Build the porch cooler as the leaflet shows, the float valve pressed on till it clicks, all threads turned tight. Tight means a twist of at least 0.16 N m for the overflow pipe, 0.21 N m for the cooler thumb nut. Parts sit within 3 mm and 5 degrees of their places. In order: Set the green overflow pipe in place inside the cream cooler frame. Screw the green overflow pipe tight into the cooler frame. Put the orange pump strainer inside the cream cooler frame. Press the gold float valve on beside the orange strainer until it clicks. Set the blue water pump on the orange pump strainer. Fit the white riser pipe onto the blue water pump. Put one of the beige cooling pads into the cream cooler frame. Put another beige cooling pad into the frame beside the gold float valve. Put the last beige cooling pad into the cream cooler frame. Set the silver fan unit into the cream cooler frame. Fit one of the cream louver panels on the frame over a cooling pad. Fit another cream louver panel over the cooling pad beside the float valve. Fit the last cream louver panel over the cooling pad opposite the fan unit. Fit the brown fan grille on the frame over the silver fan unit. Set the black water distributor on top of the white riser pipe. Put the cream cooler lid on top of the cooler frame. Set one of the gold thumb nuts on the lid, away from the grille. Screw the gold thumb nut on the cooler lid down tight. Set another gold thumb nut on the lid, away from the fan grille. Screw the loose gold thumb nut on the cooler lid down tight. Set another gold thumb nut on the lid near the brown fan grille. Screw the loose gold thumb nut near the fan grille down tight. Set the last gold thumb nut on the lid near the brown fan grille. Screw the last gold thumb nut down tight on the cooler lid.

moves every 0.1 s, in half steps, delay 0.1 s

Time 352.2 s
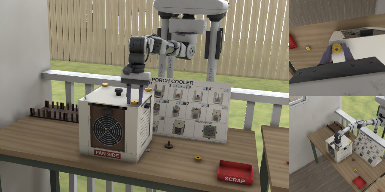C517 R494607562497600494400498508036e512559655

R500500500503388508500
R500500500503388508500
R500500500503388508500
R500500500503390508500
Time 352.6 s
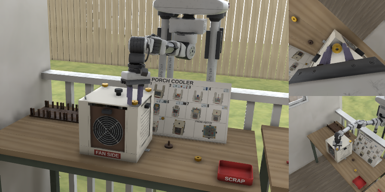C517 R495607562497600494418494443036e512559655

R498500499503390508500
R498500499503388508500
R500500500503388508500
R500500500503388508500
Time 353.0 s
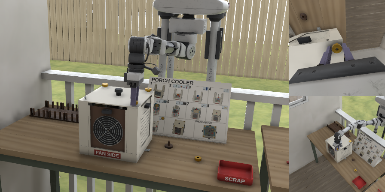C517 R494607562497600493493493400036e512560655

R500500500503390508500
R500500500503390508500
R500500500503396508500
R500500500502432505500
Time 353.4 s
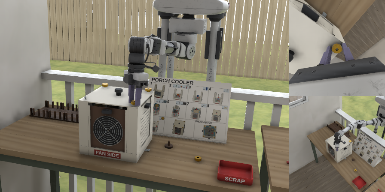C517 R495607562497600493565497424036e512560655

R500500500501472503500
hold
hold
R500498500500482500500
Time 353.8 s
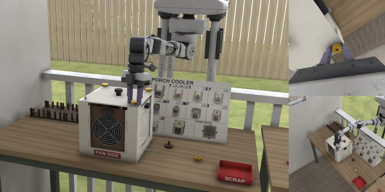C517 R494607562497600493580498440036e512560655

R500498500501464503488
R500500500501468503500
R500500500502482501500
R500500500500494500500
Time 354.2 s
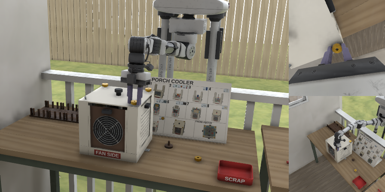C517 R494607562497600493589500454030e512560655

hold
hold
hold
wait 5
R497500501499544497500
